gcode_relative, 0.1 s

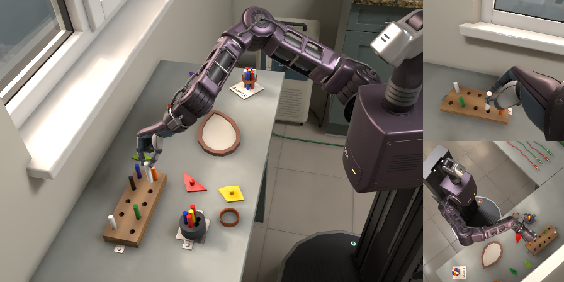R 623 -20 147, 25 45 -86, 87 -49 0, 1, tips 13 29 104, 14 49 106, 5 37 57, -8 34 51, -18 33 46. Base. Camera 477 672 874, -1 -72 -70, -100 7 -5

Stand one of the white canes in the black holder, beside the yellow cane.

G91 G1 X-13.3 Y14.9 Z2.6 A0.0 B0.0 C0.0 S0.0
